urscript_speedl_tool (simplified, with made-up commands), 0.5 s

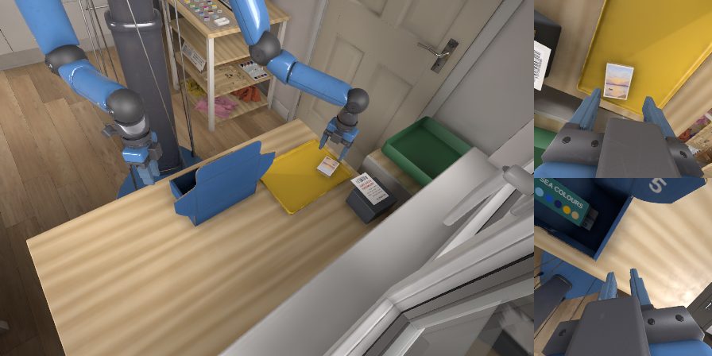R -230 682 488, 11 98 -14, -14 -12 -98, 25. L 340 739 706, -1 100 0, -81 -1 58, 72. Base. Camera 834, 11 79 60, 99 -14 0

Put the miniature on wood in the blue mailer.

right: speedl(in_tool([0.000, 0.000, 0.000, 0.00, 0.00, 0.00]), a=5)
right: rq_move(187)
left: speedl(in_tool([-0.013, -0.020, 0.020, 0.01, -0.01, -0.02]), a=5)
left: rq_move(61)
set_base([0.000, 0.000, 0.000])
